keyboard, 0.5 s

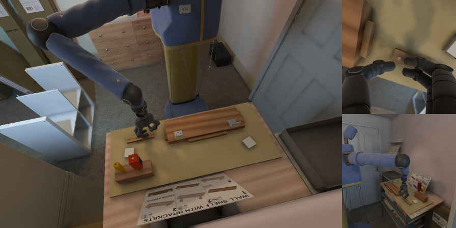R -199 863 468, 0 100 -1, -86 0 -50, 17, tips 0 -20 158, 15 19 160, -15 19 160. Camera 914, -6 82 57, 100 7 0

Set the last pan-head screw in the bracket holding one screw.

> d2 f15 s4 x1
